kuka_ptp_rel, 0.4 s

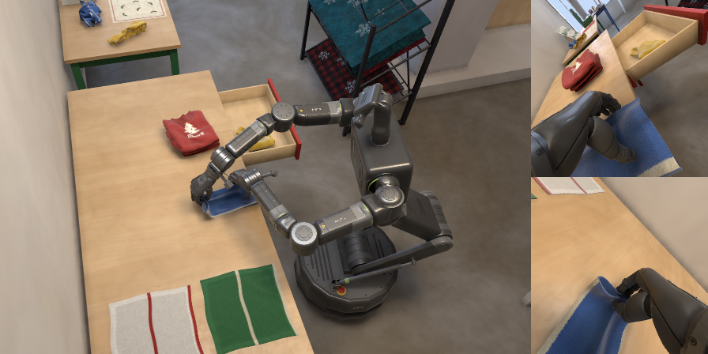R joints 104 -1 -103 41 88 -55 27, 710 27 823, -8 -3 -100, 94 32 -9, 0, tips 17 43 122, 23 57 125, 4 54 124, -13 50 122, -28 52 110. L joints 91 21 -85 84 88 -53 -12, 549 -46 798, 1 -2 -100, -31 95 -2, 84, tips 15 5 124, 21 -94 125, 4 -94 125, -13 -94 122, -28 -96 107. Torso joints 172. Base. Camera 667 1136 2383, -11 -61 -78, -99 10 6

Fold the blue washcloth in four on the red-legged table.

L: PTP_REL {A1 0.54, A2 0.04, A3 0.35, A4 0.19, A5 0.31, A6 -0.60, A7 0.23}
L: GRIP(67.0)
L: SET_thumb({thumb_x -0.2, thumb_y -12.4, thumb_z 1.5})
L: SET_index({index_x 0.1, index_y 7.7, index_z 0.8})
L: SET_middle({middle_x 0.0, middle_y 4.2, middle_z 0.0})
L: SET_ring({ring_x 0.0, ring_y 7.2, ring_z 0.0})
L: SET_little({little_x 0.1, little_y 7.2, little_z 2.0})
